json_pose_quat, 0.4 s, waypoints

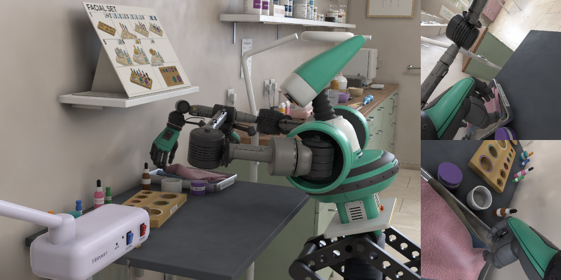R 717 -162 853, 22 -38 -90, 19 92 -34, 26, tips 15 26 124, 21 68 125, 4 67 125, -13 67 122, -27 70 109. L 467 -107 901, 30 -9 -95, 11 99 -6, 30, tips 15 -24 125, 21 -70 126, 4 -69 126, -13 -70 122, -28 -72 109. Base. Camera -192 1761 1343, 35 -92 -18, -93 -36 2
{"right": {"position": [0.717, -0.162, 0.853], "rotation": [0.129, 0.072, 0.971, -0.185], "gripper": 0.026, "thumb": [0.015, 0.026, 0.124], "index": [0.021, 0.068, 0.125], "middle": [0.004, 0.067, 0.125], "ring": [-0.013, 0.067, 0.122], "little": [-0.027, 0.070, 0.109]}, "left": {"position": [0.467, -0.107, 0.901], "rotation": [0.152, 0.048, 0.986, -0.039], "gripper": 0.030, "thumb": [0.015, -0.024, 0.125], "index": [0.021, -0.070, 0.126], "middle": [0.004, -0.069, 0.126], "ring": [-0.013, -0.070, 0.122], "little": [-0.028, -0.072, 0.109]}, "base": [0.000, 0.000, 0.000]}

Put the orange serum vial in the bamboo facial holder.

{"right": {"position": [0.670, -0.171, 0.875], "rotation": [0.168, 0.088, 0.969, -0.160], "index": [0.021, 0.067, 0.125], "ring": [-0.013, 0.068, 0.122], "little": [-0.027, 0.069, 0.109]}, "left": {"position": [0.457, 0.006, 0.922], "rotation": [0.123, -0.171, 0.977, -0.018], "gripper": 0.031, "thumb": [0.015, -0.023, 0.124], "ring": [-0.013, -0.069, 0.122], "little": [-0.028, -0.071, 0.109]}}
